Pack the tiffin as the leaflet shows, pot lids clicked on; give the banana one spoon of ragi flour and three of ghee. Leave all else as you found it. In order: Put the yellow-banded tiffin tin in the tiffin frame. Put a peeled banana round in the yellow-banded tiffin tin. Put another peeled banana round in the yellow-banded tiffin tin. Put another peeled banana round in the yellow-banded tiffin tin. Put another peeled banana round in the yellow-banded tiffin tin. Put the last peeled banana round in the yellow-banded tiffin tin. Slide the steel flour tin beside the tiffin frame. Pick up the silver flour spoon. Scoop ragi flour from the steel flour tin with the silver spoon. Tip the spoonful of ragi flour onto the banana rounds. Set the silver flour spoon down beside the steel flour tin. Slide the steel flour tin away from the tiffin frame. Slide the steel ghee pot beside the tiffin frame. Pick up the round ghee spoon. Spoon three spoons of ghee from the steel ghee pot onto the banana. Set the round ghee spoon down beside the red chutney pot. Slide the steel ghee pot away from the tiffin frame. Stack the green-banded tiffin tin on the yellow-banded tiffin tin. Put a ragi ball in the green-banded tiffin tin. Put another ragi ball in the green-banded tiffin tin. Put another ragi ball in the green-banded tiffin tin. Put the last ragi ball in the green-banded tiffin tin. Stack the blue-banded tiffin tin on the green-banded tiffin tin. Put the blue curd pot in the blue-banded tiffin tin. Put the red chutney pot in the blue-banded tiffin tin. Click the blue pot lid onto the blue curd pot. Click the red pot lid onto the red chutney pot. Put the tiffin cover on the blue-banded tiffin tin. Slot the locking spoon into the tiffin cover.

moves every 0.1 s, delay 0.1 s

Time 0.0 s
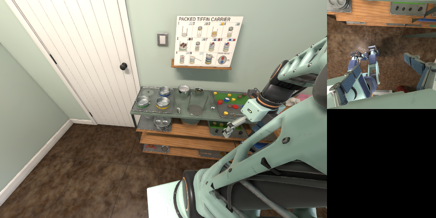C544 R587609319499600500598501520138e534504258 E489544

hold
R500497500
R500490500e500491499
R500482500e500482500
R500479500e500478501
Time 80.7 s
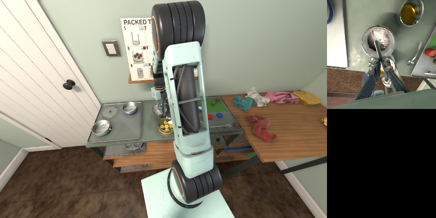C548 R500645375507599489588500548008e507518317 E480548

R497503510510511492500
R497500504514506489500
R497498501516502488500
R497497498516500487500
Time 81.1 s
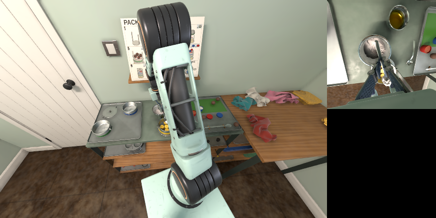C548 R499646379520598505592479533008e498518313 E480548

R496497497515500487500
R496497497515500487500
R496498496515499487500e461506473
R495498495515499487500e457510471
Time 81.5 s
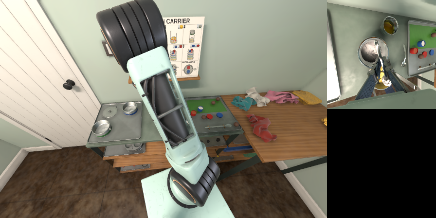C548 R498646378535590524587459527008e489518305 E480548

R494498495515500487500e455515470
R494499495516500487500e453521468
R494499494516500487500e452527466
R494499493515500487500e452533464
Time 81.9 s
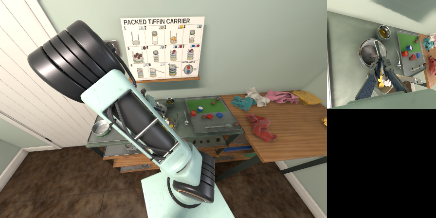C548 R496645376551575543577439515008e470524292 E480548

R494499493515500488500
R494500493516500488500
R494501492515500488500
R493501492515500487500
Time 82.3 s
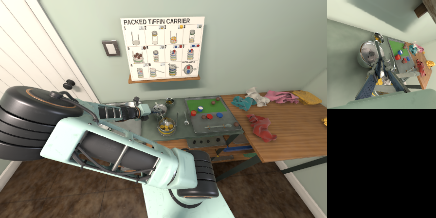C548 R493645373563553557565424499008e451539277 E480548

R493502492515500487500
R493502492515500488500
R494503492515500488500
R494503492514500488500
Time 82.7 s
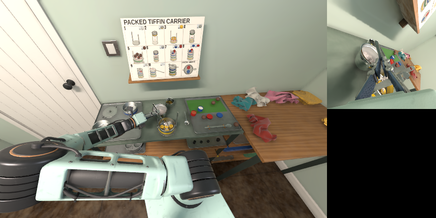C548 R490645369571522567547415478008e437567261 E480548

R494502492514500488500
R494502492515500488500
R494503493514500488500
R495502494512500490500
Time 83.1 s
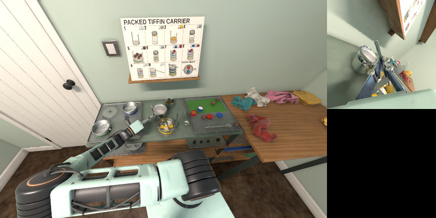C548 R487646366573497569533414461008e434583256 E480548

R497501495509500493500
R498501497505500496500
hold
hold
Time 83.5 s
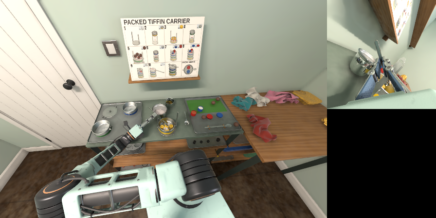C548 R486646365572483568525416452008e434597255 E480548

hold
hold
hold
hold
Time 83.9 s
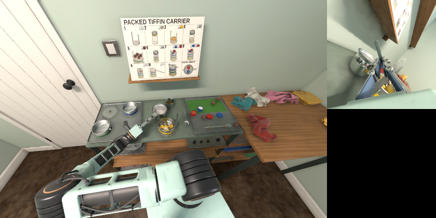C548 R486646365572483568525416452008e434597255 E480548

hold
hold
R502499502496500503500
R504499505491500507500
R506498507487500510500
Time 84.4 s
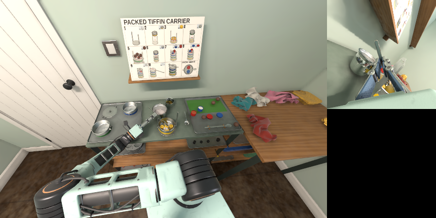C548 R486646365572485568527415454008e434595255 E480548

R506497508486500512500
R506496507486500512500
R506494507485500512500
R504486506485501512500
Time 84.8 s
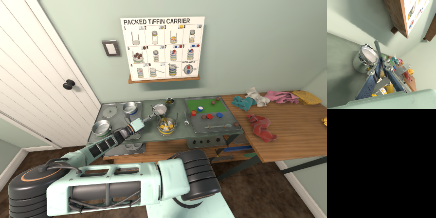C548 R489645368572512568541414471008e435575258 E480548

R503477504486501512500
R501466501487501512500
R500459499487502512500
R499460496487503512500
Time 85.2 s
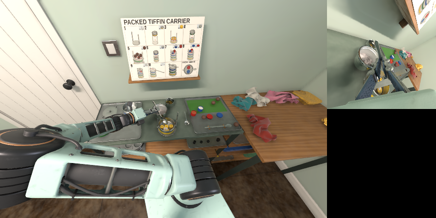C548 R490636370567539563557419489008e446546265 E480548

R498465493486502512500
R496473490487502512500
R494482486487502512500
R490499479486502511500
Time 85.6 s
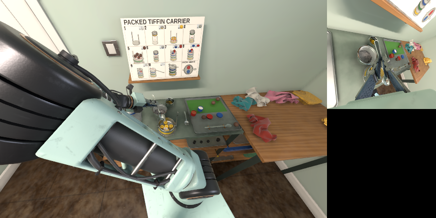C548 R489621366558564550572431504008e472518271 E480548

R486513475486502512500
R482523480486502512500
R480529489486502513500
R478531503486502513500
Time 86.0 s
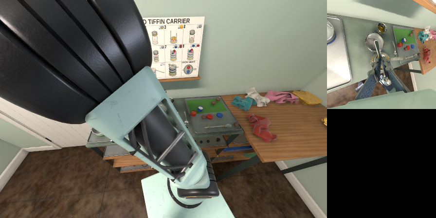C548 R483625357547582534583447514008e484512275 E480548

R478531515486501514500
R480533521485501514500
R482536523486502514500
R485543519486502514500
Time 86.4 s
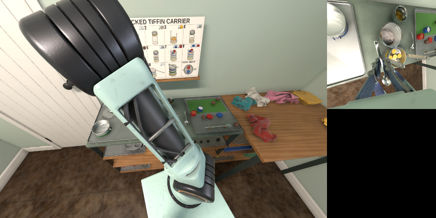C548 R473640363528595511593470522008e479519296 E480548

R490549513487501514500
R495551506488501514500
R499548501489501513500
R500538500492501509500
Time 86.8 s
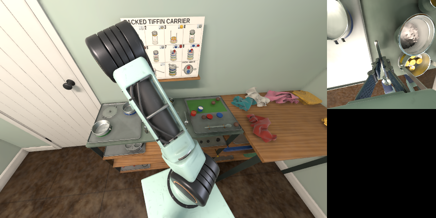C548 R469658368512599494597490523008e479527312 E480548

R500526500496501505515
R500513499499501502514
R501504499500500500500
hold
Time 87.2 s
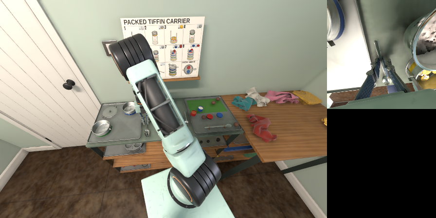C548 R469669368503599487597500522018e482533322 E480548

hold
hold
R501493499
R501482500501501500523
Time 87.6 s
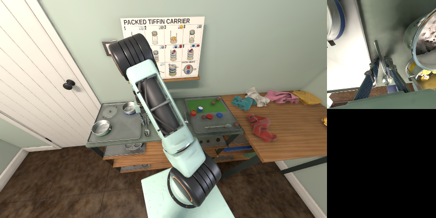C548 R469669368503599487597500523022e481533322 E480548

R501469501505504501500
R502462501509507501540
R504462502512508501535
R507467504514509500540
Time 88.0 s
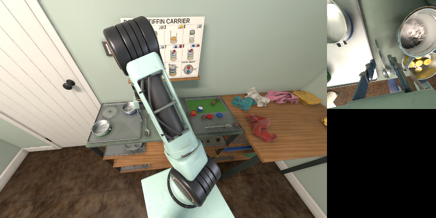C548 R470655368501600497599500515052e485524314 E480548

R511475507514510500528
R515480508514510500530
R518486509514509499500
R519490510515510499523
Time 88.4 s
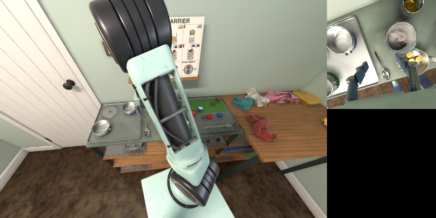C548 R475645371501598518600499501101e490515300 E480548

R521495512515510499500
R523499513514510499522
R525503513514510498500
R525505512514509498514
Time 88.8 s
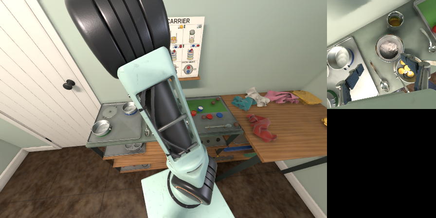C548 R486643376508591540599499483131e487513291 E480548

R521504510512507498500
R516503508509505498500
R509502505505503499500
hold
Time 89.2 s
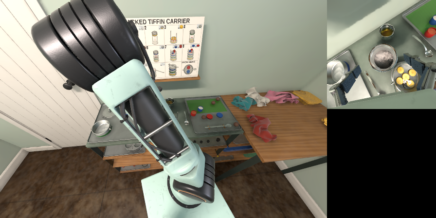C548 R493645380513585551597500475138e480516290 E480548

hold
hold
hold
hold
